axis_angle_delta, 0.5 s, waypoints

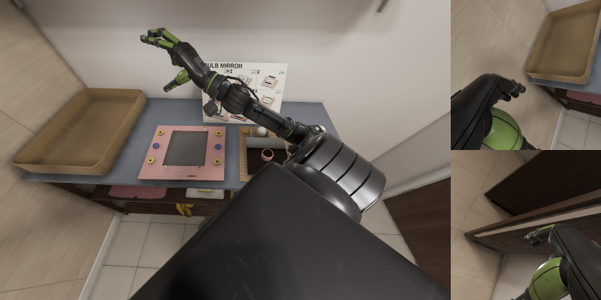R 490 -207 421, 84 49 -24, 32 -8 94, 96, tips 15 -12 123, 24 105 124, 6 106 125, -10 40 66, -22 39 60. L 442 273 450, 0 0 -100, -100 0 0, 96, tips 15 12 123, 21 -106 124, 4 -106 125, -13 -107 122, -28 -104 102. Base. Head -44 55. Camera 74 -50 618, 41 -40 -82, -69 -72 0

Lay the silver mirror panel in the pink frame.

right position: -0.7 -5.1 -13.4; rotation: 0.56 0.81 -0.17 51.5; thumb: 0.0 0.0 0.0; ring: 0.0 0.0 0.1; little: 0.0 0.0 0.0
left position: 0.0 0.1 0.0; rotation: 0.90 -0.40 -0.19 0.1
base: 0.0 0.0 0.0
head: 0.1 0.0
